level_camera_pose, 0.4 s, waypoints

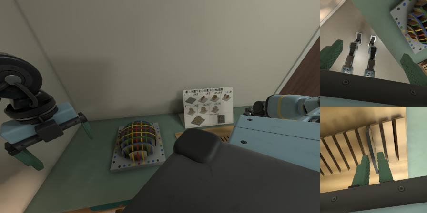R 555 534 466, 0 100 0, 99 0 17, 16. L -261 266 181, 0 100 0, 66 0 75, 110. Base. Head -49 34. Camera 624, 0 56 83, 100 0 0
R639634366500600500599500517016 L435567295500600500566500575110 B500500500 E500500

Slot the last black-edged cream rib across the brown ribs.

R639634366500600500599500517000
